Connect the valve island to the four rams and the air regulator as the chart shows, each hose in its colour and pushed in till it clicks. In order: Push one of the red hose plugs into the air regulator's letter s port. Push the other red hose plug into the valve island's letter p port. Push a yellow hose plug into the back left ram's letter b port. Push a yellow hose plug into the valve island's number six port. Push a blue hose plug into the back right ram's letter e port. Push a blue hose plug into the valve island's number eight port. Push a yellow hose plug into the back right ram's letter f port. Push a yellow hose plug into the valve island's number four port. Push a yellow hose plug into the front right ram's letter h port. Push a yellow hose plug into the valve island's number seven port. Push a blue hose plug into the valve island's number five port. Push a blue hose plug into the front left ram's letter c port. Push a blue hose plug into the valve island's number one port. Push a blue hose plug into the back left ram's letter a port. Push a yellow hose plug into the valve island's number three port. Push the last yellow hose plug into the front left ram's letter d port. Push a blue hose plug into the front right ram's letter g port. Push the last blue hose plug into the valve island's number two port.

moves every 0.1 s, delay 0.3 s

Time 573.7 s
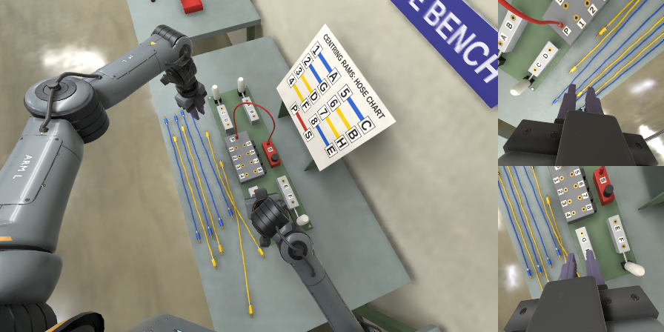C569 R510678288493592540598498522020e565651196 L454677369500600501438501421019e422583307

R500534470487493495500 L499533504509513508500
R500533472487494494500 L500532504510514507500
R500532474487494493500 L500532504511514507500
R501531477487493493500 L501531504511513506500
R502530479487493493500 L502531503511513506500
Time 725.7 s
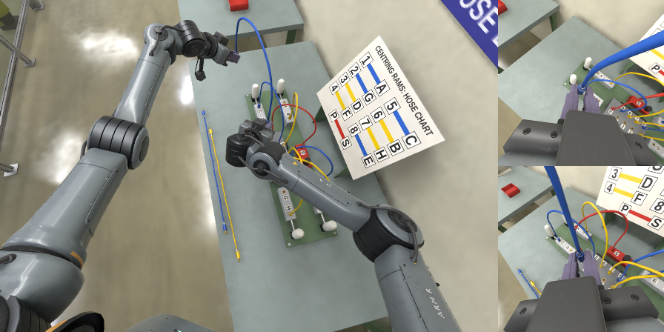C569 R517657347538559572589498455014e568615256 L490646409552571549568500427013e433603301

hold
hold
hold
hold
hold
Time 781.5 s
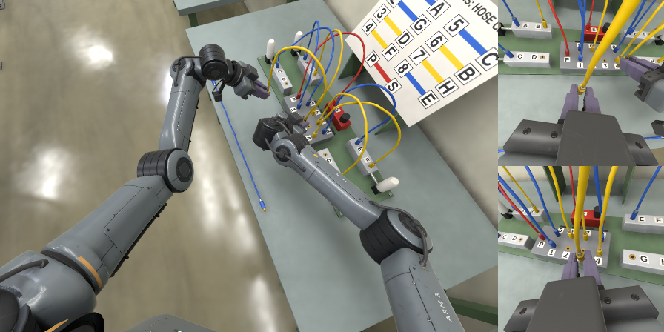C569 R548662351562558553565499424014e574616255 L516651373569571513518500402013e456616290

R514511512 L506511502
R510509509500500500500 L505509502
R505506504 L504506502
R502502501
hold
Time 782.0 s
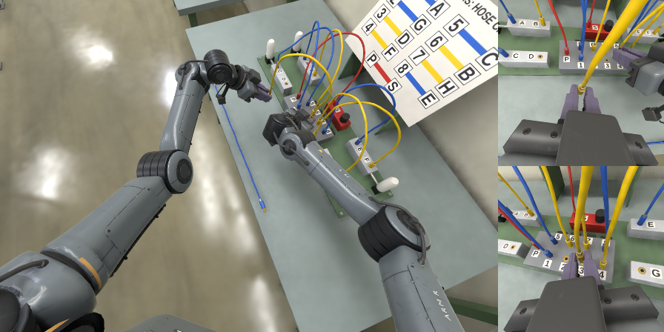C569 R556667358562558552565499424014e572615256 L519656374569571513518500402013e455617290

hold
R500505501
R500511501
R500512500
R499509500
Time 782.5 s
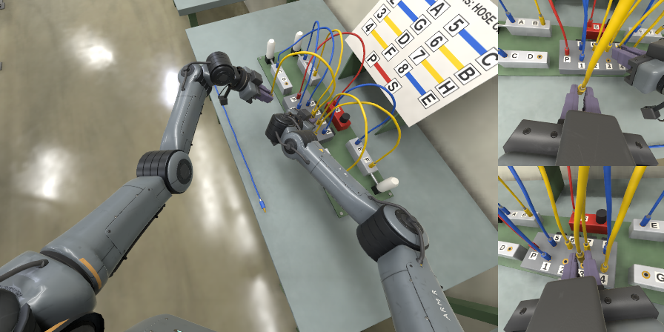C569 R558668359562558552565499424014e572614256 L520657374569571513518500402013e455617290

R499507500
R500505500
R500505500
R500505500
hold
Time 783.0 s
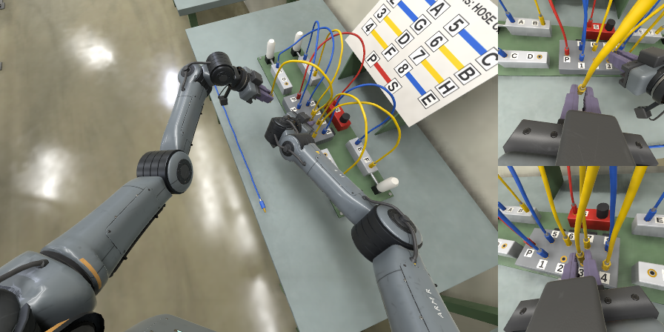C569 R558673359562558552565499424014e569615257 L520657374569571513518500402013e455617290

hold
R500501500
hold
R500502500
R499505500
R499508499
R499510499
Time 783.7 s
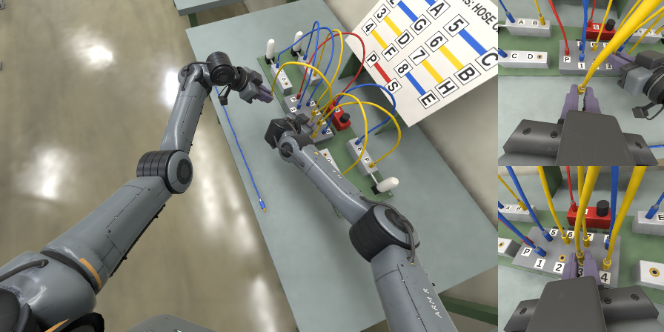C569 R558675359562558552565499424014e568616257 L520657374569571513518500402013e455617290

R499510499
R498511498
R498511498
R498509498
R499508498
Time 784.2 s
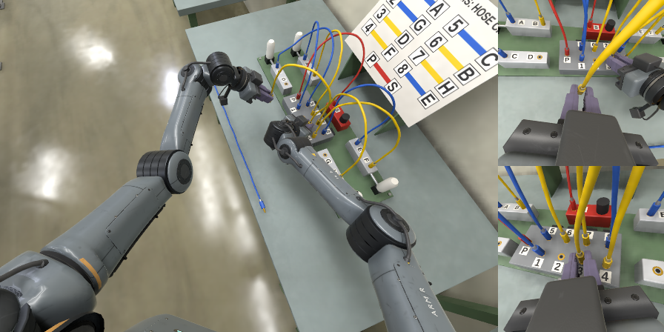C569 R558677359563557553565499424014e566616257 L520657374569571513518500402013e455617290

R499506499
R500503499
R500501500 L499500499
R500500500
hold
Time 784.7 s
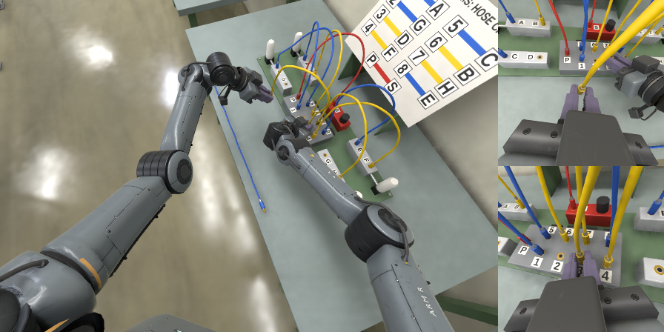C569 R557678359563557553565499424014e566616257 L520657374569571513518500402013e455617290

hold
R500500500499500500515
R500500500499500500506
hold
hold
hold
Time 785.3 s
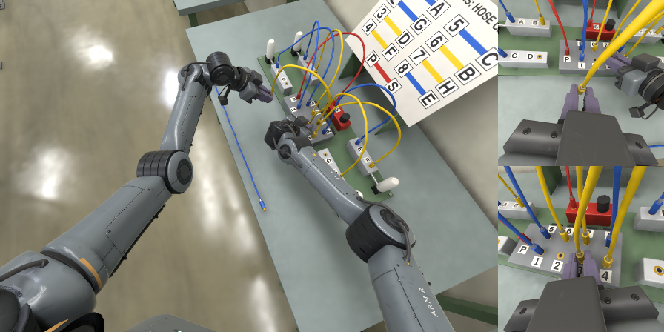C569 R558678359562558552565499424014e566616257 L520657374569571513518500402013e455617290

hold
R496497496
R489491489
R483484481500498500500
R480479473500495500500
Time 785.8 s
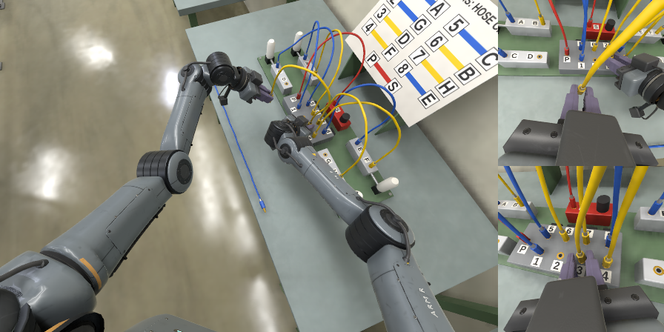C569 R558678359562559552565498424020e566616257 L520657374569571513518500402013e455617290

R484478467500490500500
R492480463500486500500
R502486460500484500500
R509493458500483500500
R511500460500485500500
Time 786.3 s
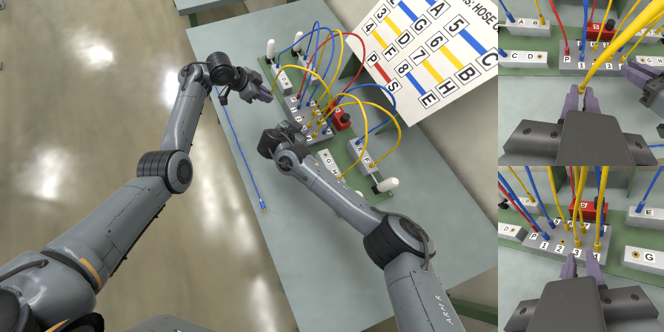C569 R549669348557559557571499430020e579618251 L520657374569571513518500402013e456617290

R511503465500488501500
R508505473500491501500
R505505480500494500500e519481495
R503503487500496500500e511486499
hold
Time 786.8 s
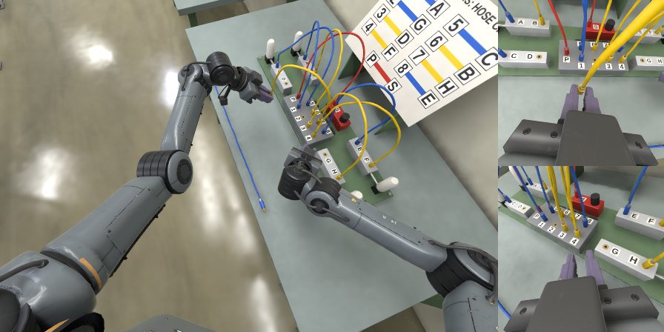C569 R552666326538559571588500453020e604613237 L520657374569571513518500402013e455617290

R500501499
hold
hold
hold
L499500500
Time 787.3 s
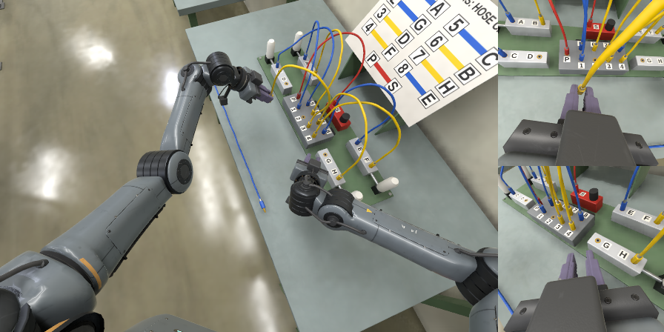C569 R554667320533559574591500459020e610607236 L520657374569571513518500402013e455617290

R497500500 L496500499 B501498499
R493500499 L492500498 B504496498
R490500498500499500500 L489500497500499500500 B506494497
R487500498 L486500497 B507492496
R484500497500499500500 L483500496 B508490495
R484501496 L482500495499499500500 B509490494
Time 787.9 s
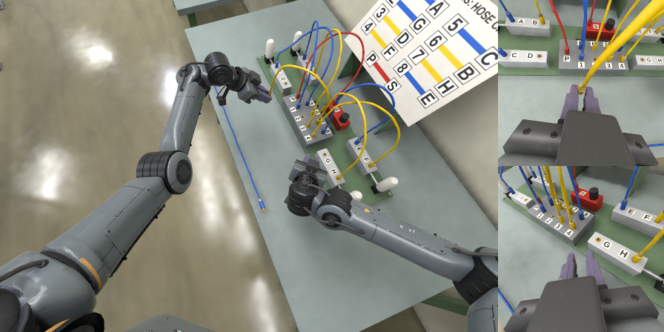C569 R552667320533559574591500459020e609608236 L518657373569571513518500402013e455617290

R485500497500499500500 L484500496 B508491494
R487500498 L485500497500499500500 B507492495
R489500498500499500500 L488500497 B506493497
R493500498 L492501498 B504496498
hold
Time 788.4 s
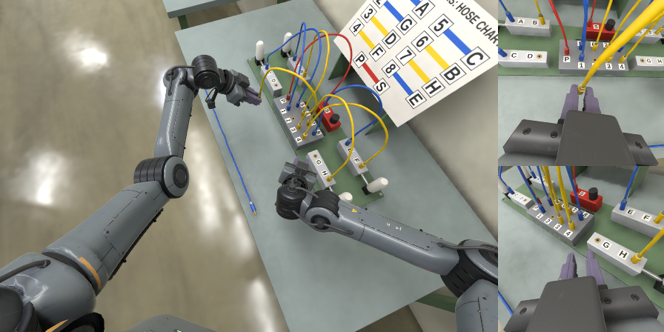C569 R544667318532559574592500460020e605609240 L509657371569571514520500402013e452621288

R498500500
L499500499
hold
hold
hold
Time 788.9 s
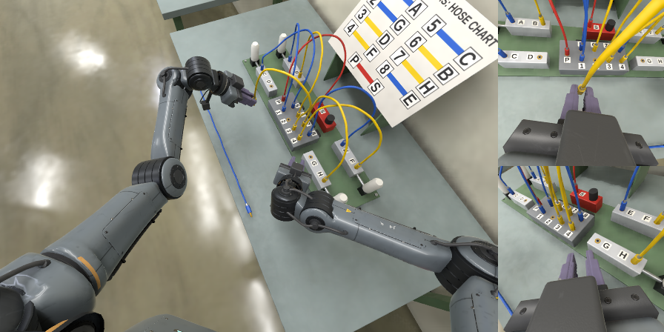C569 R541667318531559575592500461020e604610241 L505657371569571515521500402013e451622287

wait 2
R500500500
R499500500 L499500500
R498500500 L498500499 B501499499
R498500499 L497500499
R498500499 L498500500 B501498499
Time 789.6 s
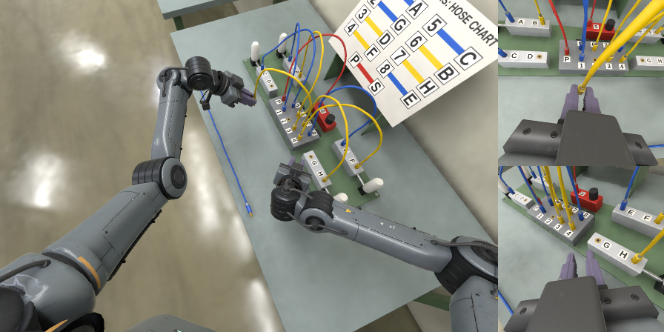C569 R541667318531559575592500461020e604610241 L505657370569571515521500402013e451622287

R497500499 L496500499 B502498499
R496500499 L496499499 B502498499
R496500500 L496499500500499500500e509501497 B502498499
R496500499500499500500 L494499500e520499495 B502497499
R496500498 L495500498e526498493 B503497498
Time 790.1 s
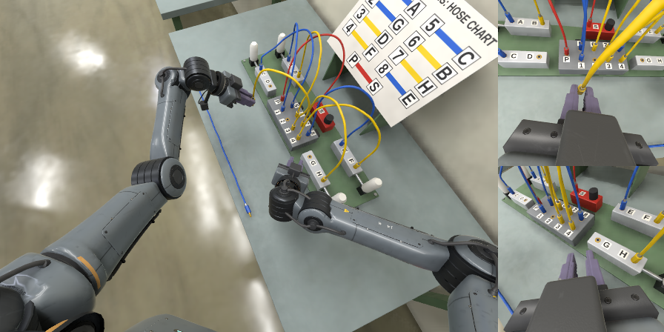C569 R540667317531559575592500461020e603610242 L504657370569571515521500402013e450622287

R495500499 L496501497e523497494 B503497498
R494500500 L494501498e515498496 B503496498
R492500499 L491500498e512497497 B503496498
R493500498 L493500497500499500500e513496497 B504496498
R493500498500499500500 L493500498e513496497 B504496497
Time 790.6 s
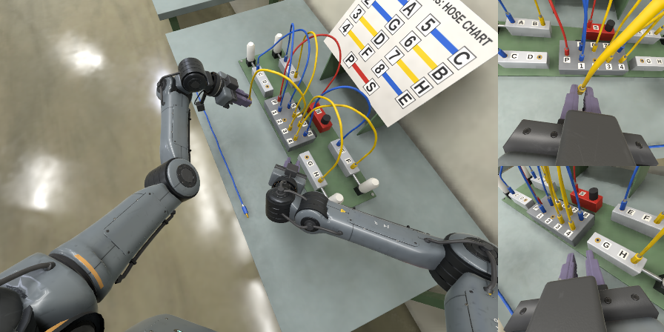C569 R537667317531559575593500462020e601611243 L501657369569571515522500402013e459621285

R493500499 L492500498e511495498 B504496497
R492500498 L491499497e510495499 B504495497
R491500498 L490500497e510495499 B504495498
R492500498500499500500 L491500498500499500500e509495499 B505495497
R491500498 L490500498e508495500 B505495497
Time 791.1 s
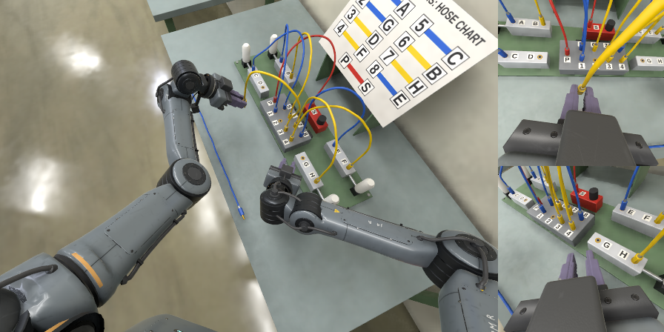C569 R533667316530559575593500463020e599611244 L496657368569571516523500403013e466619284

R490499498 L490500497e508494500 B505494497
R490500498 L490500496e507494501 B505494497
R491500498500499500500 L490500497499499501500e506494501 B505495497
R491500498 L489500497 B505495497
R490500498 L489499497500499500500 B505494497
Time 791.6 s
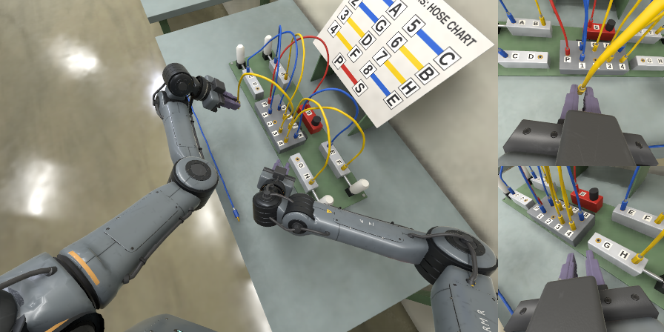C569 R528667315529559575593500464020e596612246 L491657367569571517524500403013e471616283

R490500497500499500500 L489500497 B505494496
R491500497 L489500496 B505494496
R490500498 L489500497 B505494497
R489500498 L489500497500499500500 B505494497
R490500497500499500500 L489500497 B505494497
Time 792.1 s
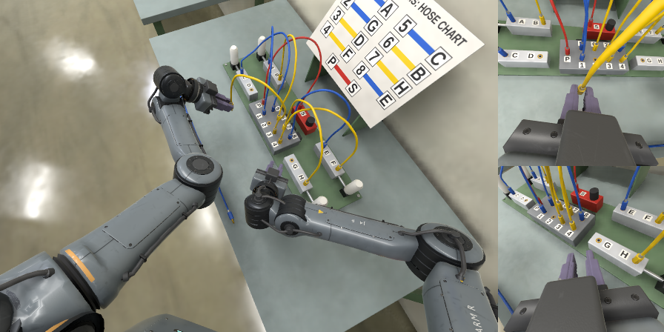C569 R523667313528559576594500465020e592613248 L485657365568571518525500403013e474613284

R491500497 L490500496 B505494497
R491500498 L490500496 B505494497
R490500498 L489500497500499501500 B505495496
R490500497500499500500 L489500497e502501498 B505495496
R491500497 L490500497e503502496 B505495497
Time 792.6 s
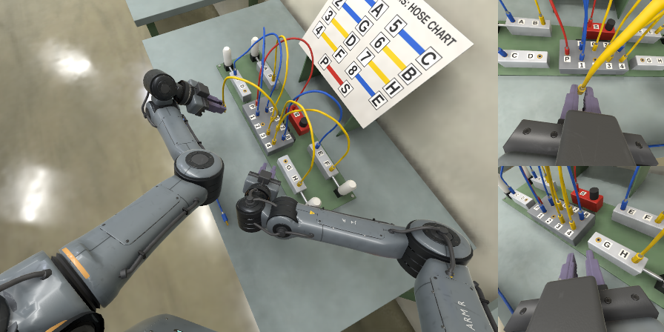C569 R518667312527559576594500466020e589614249 L479657363568571518526500403013e476610285

R492500498 L491500496e503502497 B505494497
R491500498500499500500 L491500497500499500500e503501497 B505494497
R491500497 L491500497e502501497 B505495497
R492500498 L491500497e501502498 B504496498
R492500498 L491500498500499500500e501502498 B504496498
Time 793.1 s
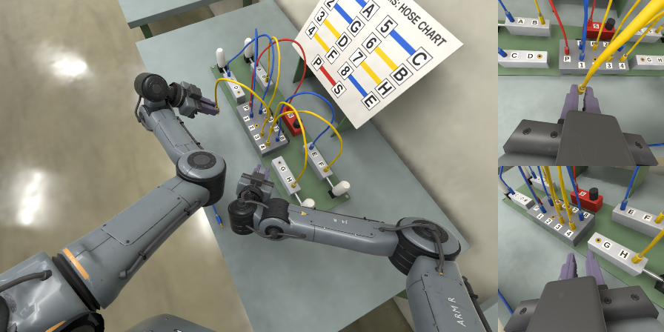C569 R513667311526559576594500467020e585615251 L473657361568571519527500404013e477609284

R492500498 L491500497e501502498 B504495497
R494500498500499500500 L492500497e501502498 B504495497
R495500498 L494500497e501502498 B503496498
R494500498 L493500498e500502498 B503497498
R493500498 L492500498500499500500e500502498 B503497498
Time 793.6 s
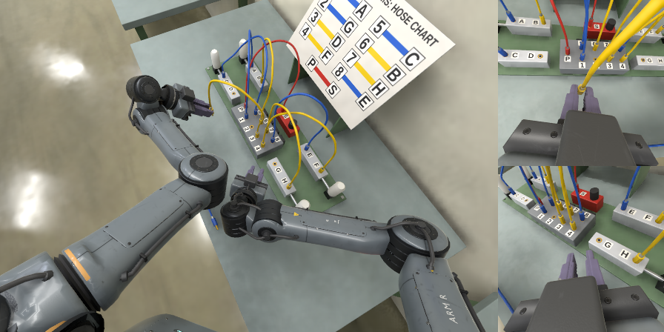C569 R508667310526559577595500468020e581616252 L468657359567571520529500404013e478610283

R494500499 L494500498e500502498 B503497498
R496500499 L496500498e501501499 B502497499
R497500498 L496500499e500502499 B502497499
R496500498500499500500 L496500499e500502499 B502498499
R496500499 L496500499e500501499 B502498499
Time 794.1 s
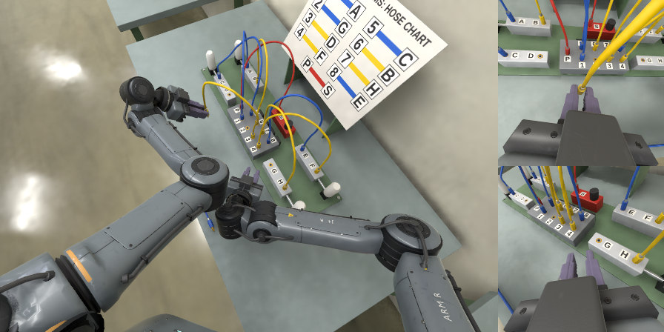C569 R505667309525559577595500469020e579616252 L465657358567571521529500404013e478611282

R497500500 L497500499
R498500500 L498500499 B501499499
R498500499 L498500499
B501499499
L499500500
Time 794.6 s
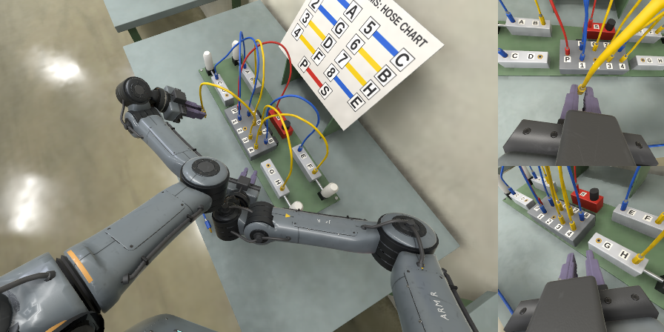C569 R503667308524559577595500470020e577617253 L463657357567571521529500404013e478612282

hold
hold
L503502510500498500500
L508505521500496500500
L511507530499495499500
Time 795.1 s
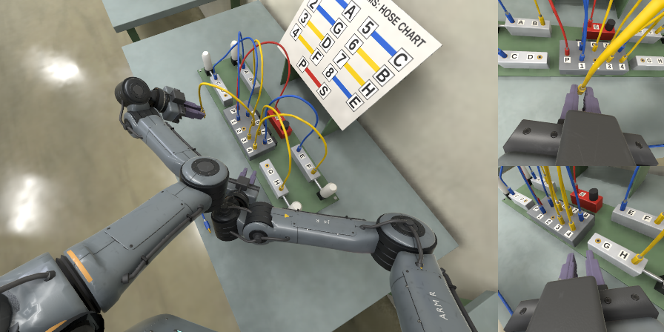C569 R503667308524559577595500470020e577617253 L462657357567571521529500404013e478612282

L512508536499494499500
L513508539500494499500
L514508539500494499500
L514509538500493499500
L514510537500493500500
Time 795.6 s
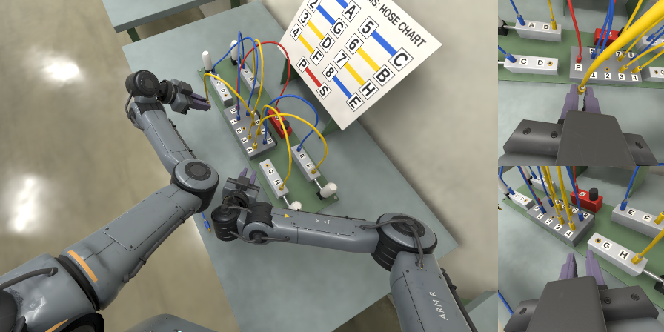C569 R503667308524559577595500470020e577617253 L466660370566571524536498407013e469618282

L513510533500495500500
L512509527
L510508519
L507507512
L504504505500499500500
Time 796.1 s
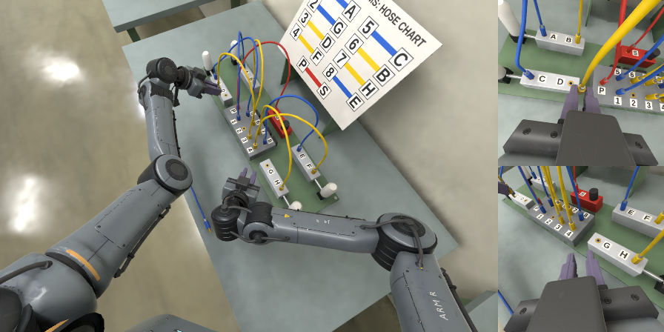C569 R503667308524559577595500470020e577617253 L474665390564571530545497411013e453621288

hold
hold
L500500500
hold
L500501500
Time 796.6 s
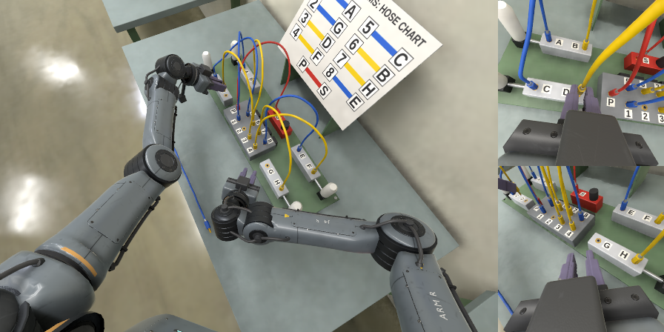C569 R502667308524559577595500470020e577617253 L477668395564571531546497411013e448617292

L501506501
L501511501
L500511501
L499510500
L500507500
L500505500
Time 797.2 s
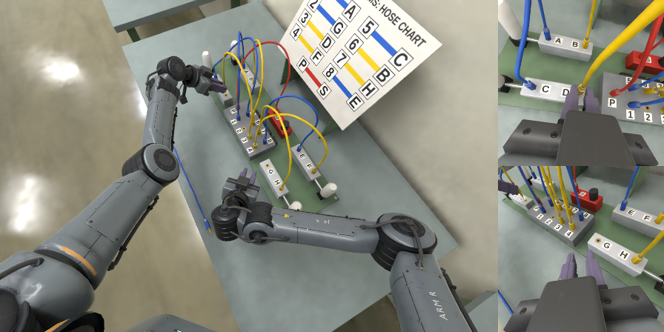C569 R502667308524559577595500470020e577617253 L477671396564571531546497411013e447617292

L500505500
L500505500
L500503500
hold
hold
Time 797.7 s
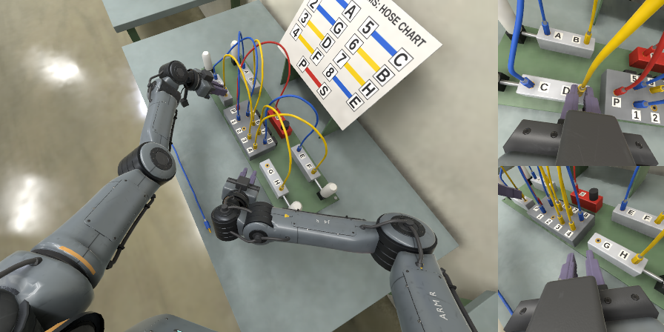C569 R502667308524559577595500470020e577617253 L477675396564571531546497411013e445617293

L499504500
L499508499
L498510499
L498510499
L498510499
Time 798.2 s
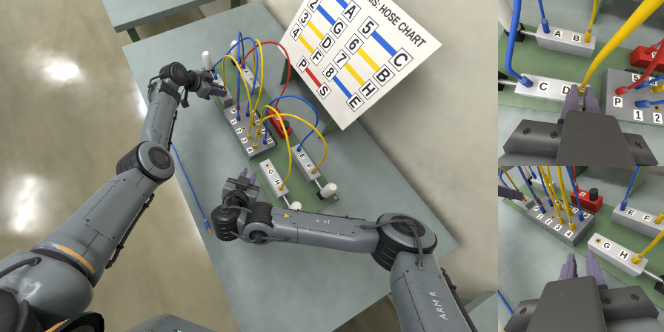C569 R503667308524559577595500470020e577617253 L477676396564570531546497411013e444617293

L498511498
hold
hold
L499504499
L500501499
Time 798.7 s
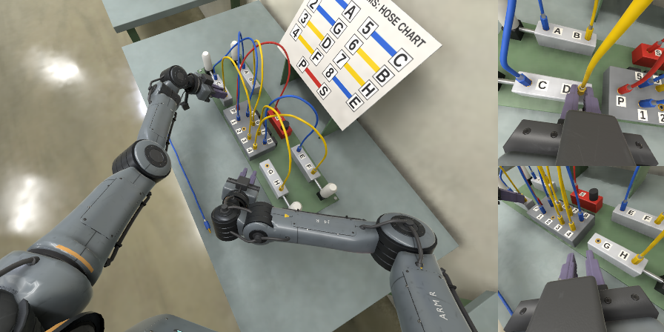C569 R503667308524559577595500470020e577617253 L477679396565570531546497411013e442616294

L500500499
L500499500
hold
hold
hold
hold
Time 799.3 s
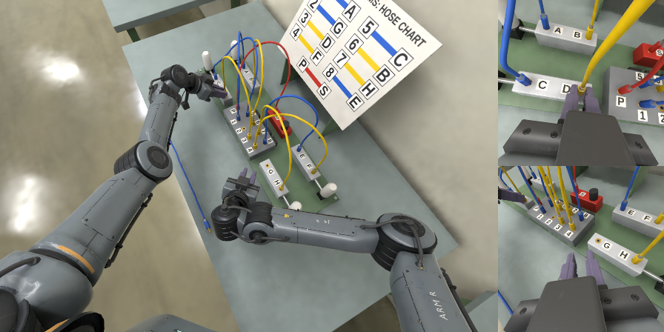C569 R503667308524559577595500470020e577617253 L477678396564571531546497411013e443616293

L500499500500500500514
L500499500500500500506
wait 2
L497494497
L490485494
L485473492
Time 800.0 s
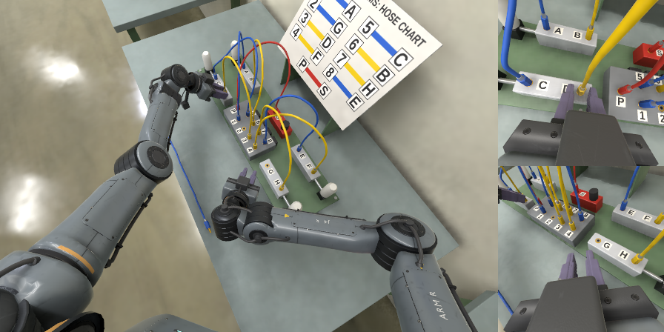C569 R502667308524559577595500470020e577617253 L477678396563571531546497411019e443616293

L484461492
L488458494
L492461496
L494468497
L496475498
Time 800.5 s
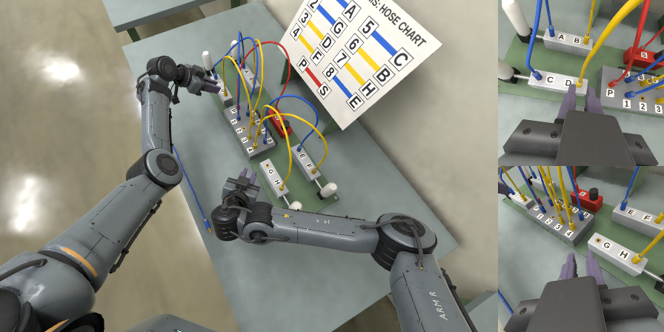C569 R502667308524559577595500470020e577617253 L471664392563571531547497412019e448620290

L498485499
L500494500
hold
L500500500
hold
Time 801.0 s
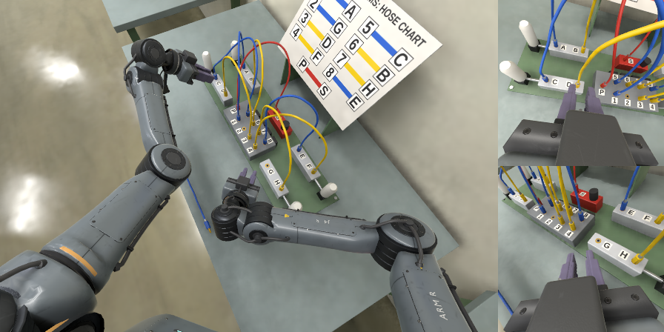C569 R502667308524559577595500470020e577617253 L468651391563571531547497412019e454616291

R500499500 L500498500
R500494500e500494500 L500494500e503494499
R500488500e500487500 L500488500e502487499
R500482500e500481500 L501482500e500481500
R500478500e500479500 L500478500e501479500
R500474500e501479500 L500474500e502477501
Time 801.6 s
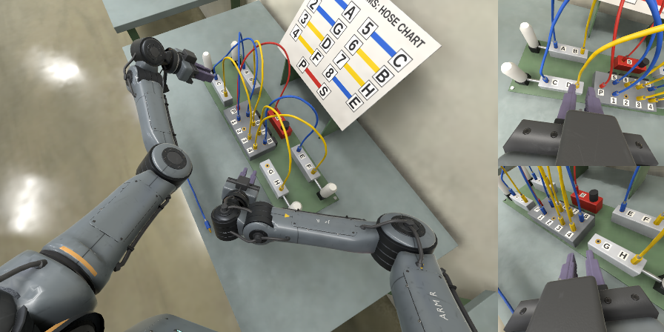C569 R502666308524559577595500470020e577618253 L468650391564571531546497411019e455617291

R500474500e501480499 L500475500e502477501
R500478500e500479500 L500478500e501478500
R500480500e500478500 L500480500e500479500
R500478500e500479500 L500479500e500479501
R500480500e500480500 L500480500e499479501
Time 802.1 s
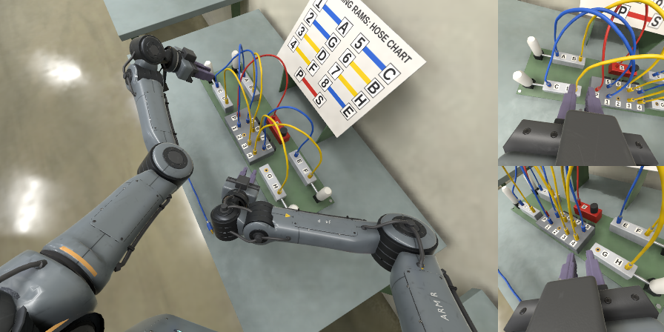C569 R502665308524559577595500470020e577618253 L468649391563571531546497411019e455616291

R500481500e500479500 L500480500e499480500
R500479500e500479500 L500479500e500479500
R500480500e500479500 L500480500e500479500
R500479500e500479500 L500479500e500479500
R500479500e500479500 L500479500e500479500
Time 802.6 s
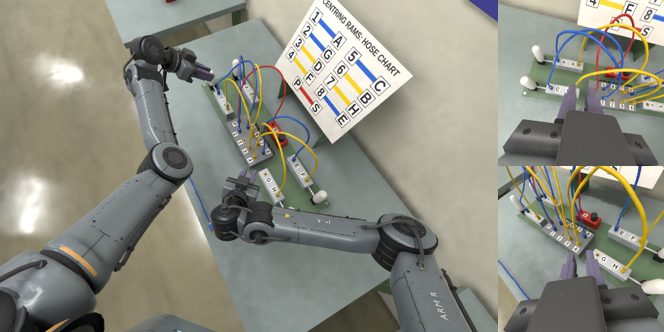C569 R502665308524559577595500470020e577618253 L468649391563571531546497411019e455616291

R500479500e500479500 L500479500e501479500
R500482500e500479500 L500481500e500480500
R500486500e499479501 L500486500e497482499
R500493500e499487501 L500493500e498489499
R500498500
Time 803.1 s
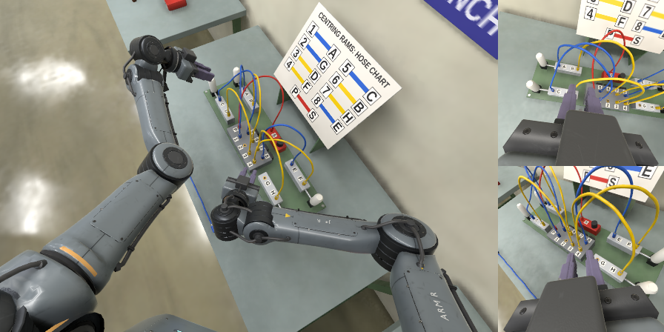C569 R502665308524559577595500470020e577618253 L468649391563571531546497411019e455616291

hold
hold
hold
hold
B497503504
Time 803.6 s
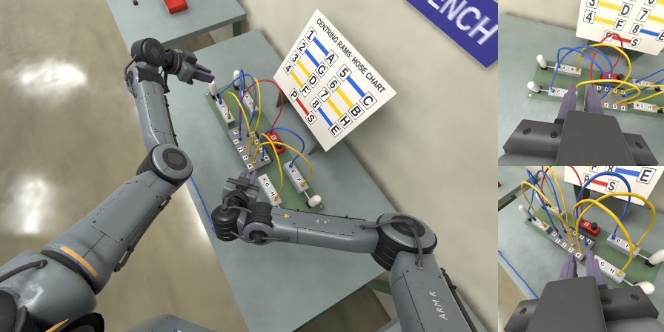C569 R503667308524559577595500470020e577617253 L468651391563571531546497411019e455616291

B488512516
B478523529
B472529537
B473528535
B481519525
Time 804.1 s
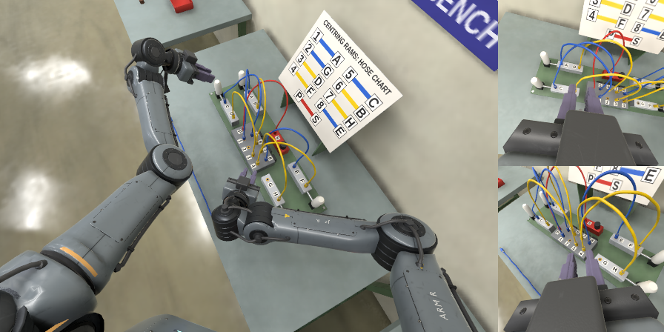C569 R503667308525559577595500470020e579617253 L469651391564571531546497411019e457616292

hold
hold
hold
hold
hold
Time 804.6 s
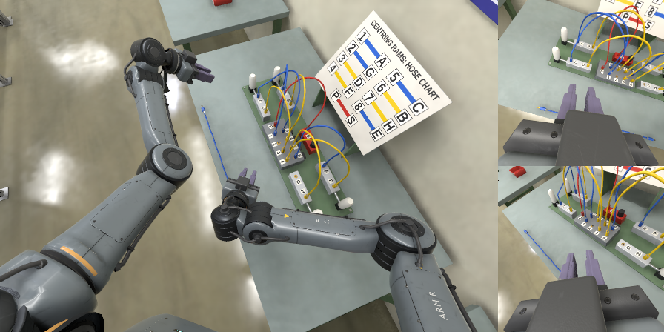C569 R502667308524559577595500470020e577617253 L468651391564571531546497411019e455616291

hold
hold
hold
R499499498497499497500 L498499498499504502500
R499498496495497494500 L497498497498508505500
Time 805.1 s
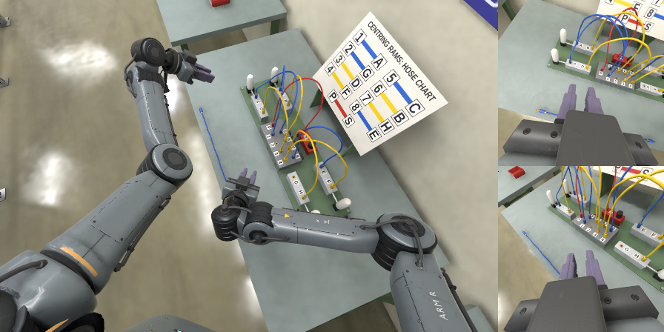C569 R503667308524559577595500470020e577617253 L468651391564571531546497411019e455616291

R498498494493496493500 L496497496497511508500
R499498494492495493500 L496498495496514510500
R498499494492495494500 L496500494497515511500
R497500494493495495500 L496502493497515511500
R497502493493495496500 L497504492498515511500
